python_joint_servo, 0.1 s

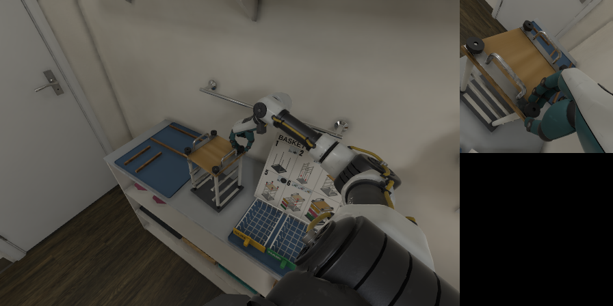R joints 10 62 91 77 -67 -25, 460 -504 254, 0 -1 -100, 91 41 -1, 21, tips 15 29 124, 24 66 125, 6 65 125, -10 40 65, -22 39 59. Torso joints 459. Base. Head -43 43. Camera 51 -63 786, 53 -50 -68, -68 -73 0
arm.servo_j([0.176, 1.089, 1.593, 1.343, -1.167, -0.434])
arm.gripper.move(0.021)
arm.move_thumb(0.015, 0.029, 0.124)
arm.move_index(0.024, 0.066, 0.125)
arm.move_middle(0.006, 0.065, 0.125)
arm.move_ring(-0.010, 0.040, 0.065)
arm.move_little(-0.022, 0.039, 0.059)
torso.move(0.459)
base.move(0.000, 0.000, 0.000)
head.move(-0.751, 0.750)

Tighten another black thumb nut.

arm.servo_j([0.326, 1.018, 1.450, 1.438, -1.364, -0.780])
arm.gripper.move(0.018)
arm.move_thumb(0.015, 0.030, 0.124)
arm.move_index(0.024, 0.065, 0.125)
arm.move_middle(0.006, 0.065, 0.124)
arm.move_ring(-0.010, 0.041, 0.066)
arm.move_little(-0.021, 0.039, 0.060)
head.move(-0.749, 0.748)
